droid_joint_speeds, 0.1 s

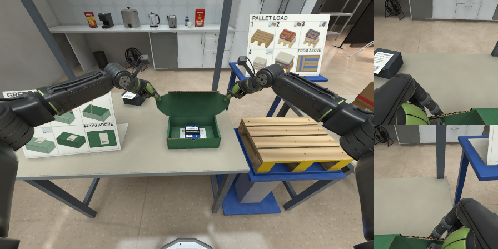R joints 86 41 -79 72 78 -53 64, 678 -187 192, 8 57 -82, 95 -30 -11, 0, tips 14 39 124, 17 52 125, 6 43 68, -10 40 60, -21 39 54. L joints 94 37 -92 76 79 -48 76, 669 130 200, 8 -59 -81, -95 -30 12, 0, tips 14 -39 124, 17 -51 126, 6 -44 69, -10 -40 61, -21 -39 55. Torso joints 381. Base. Head 0 43. Camera 109 0 555, 73 0 -68, 0 -100 0

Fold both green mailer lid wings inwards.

[-0.04, 0.19, -0.10, 0.70, -0.82, -0.09, 1.43, 1.00, 0.000, 0.000, 0.000, 0.000, 0.000, 0.000, 0.000, 0.000, 0.000, 0.000, 0.000, 0.000, 0.000, 0.000, 0.000, 0.04, 0.13, -0.10, 0.66, -0.85, -0.29, 1.53, 1.00, 0.000, 0.000, 0.000, 0.000, 0.000, 0.000, 0.000, 0.000, -0.010, 0.001, -0.009, -0.009, -0.006, -0.001, -0.015, 0.000, 0.000, 0.000, 0.00, 0.00, 0.00]
